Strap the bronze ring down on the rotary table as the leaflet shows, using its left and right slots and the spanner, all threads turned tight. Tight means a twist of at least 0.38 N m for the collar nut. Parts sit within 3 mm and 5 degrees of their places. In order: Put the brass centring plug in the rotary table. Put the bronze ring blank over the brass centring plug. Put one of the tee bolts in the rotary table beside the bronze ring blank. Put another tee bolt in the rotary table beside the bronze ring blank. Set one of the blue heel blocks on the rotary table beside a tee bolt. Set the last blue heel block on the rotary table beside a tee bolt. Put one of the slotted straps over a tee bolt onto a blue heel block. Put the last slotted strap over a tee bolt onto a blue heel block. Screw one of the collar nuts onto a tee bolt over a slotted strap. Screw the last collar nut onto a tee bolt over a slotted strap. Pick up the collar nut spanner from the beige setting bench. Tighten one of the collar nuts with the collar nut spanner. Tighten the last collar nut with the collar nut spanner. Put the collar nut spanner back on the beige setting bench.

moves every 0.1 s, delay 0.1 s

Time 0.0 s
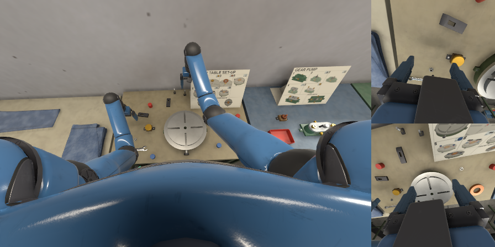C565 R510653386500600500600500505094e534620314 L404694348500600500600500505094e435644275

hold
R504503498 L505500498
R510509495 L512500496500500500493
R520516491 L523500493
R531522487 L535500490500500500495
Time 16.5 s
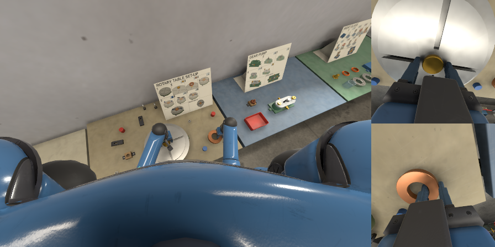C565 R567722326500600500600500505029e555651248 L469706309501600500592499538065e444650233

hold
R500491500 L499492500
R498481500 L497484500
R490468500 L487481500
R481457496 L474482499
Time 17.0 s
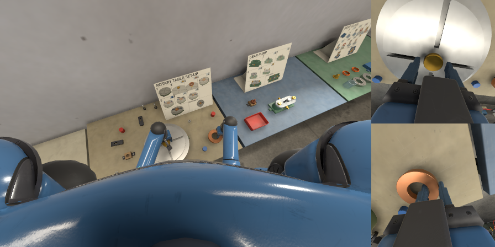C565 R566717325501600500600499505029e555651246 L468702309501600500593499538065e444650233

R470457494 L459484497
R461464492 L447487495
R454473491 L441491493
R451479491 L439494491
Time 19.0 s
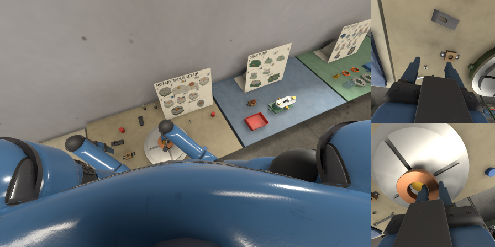C565 R479697309502600500600498505029e541649260 L381693288500600500593500538065e446651245

hold
hold
R499500500500500503500
R499505501500500504500
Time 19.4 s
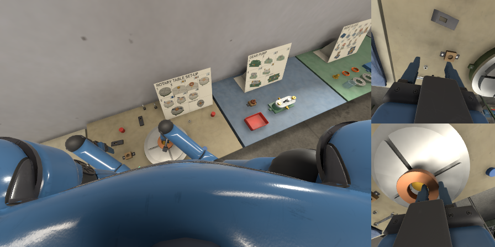C565 R479697309501600500600499505029e541649260 L381693288500600500593500538065e446651245

R500506500
R500504500500500503500
R500502499
R500502499
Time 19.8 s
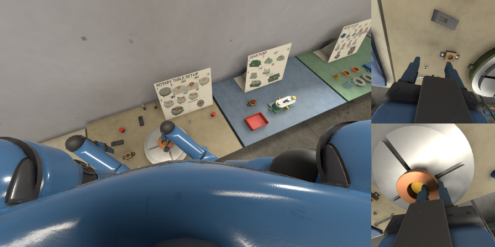C565 R479701309498600500600502505029e542649260 L381693288500600500593500538065e446651245

R500503499
R500504500
hold
hold
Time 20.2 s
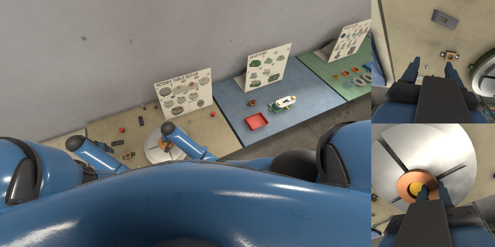C565 R479704310498600500600502505029e542649260 L381693288500600500593500538065e446651245

hold
R500501500501500500513
hold
R500501500500500501500
hold
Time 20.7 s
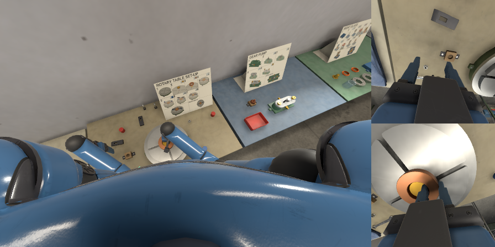C565 R479704310498600501600501505033e542649260 L381693288500600500593500538065e446651245

hold
hold
hold
hold
R501493500 L504499507500502500500
